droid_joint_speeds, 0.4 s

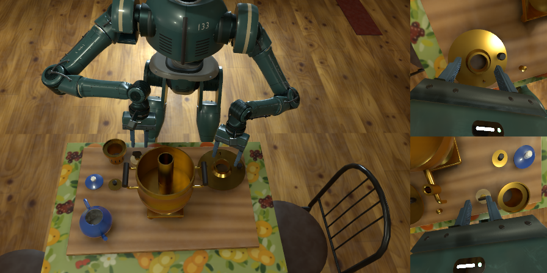R joints 60 41 -72 126 -127 98 71, 399 -131 131, 29 -1 -96, 9 -99 4, 33. L joints 24 39 -34 124 -137 98 27, 411 183 98, 28 -12 -95, -38 -92 0, 76. Torso joints 376. Base. Camera 1142 31 1152, -61 5 -79, -3 100 9

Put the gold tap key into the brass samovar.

[-0.07, 0.07, -0.03, -0.01, -0.07, -0.08, -0.02, 0.62, 0.00, 0.00, 0.00, 0.00, 0.00, 0.00, 0.00, 0.31, 0.000, 0.000, 0.000, 0.000]
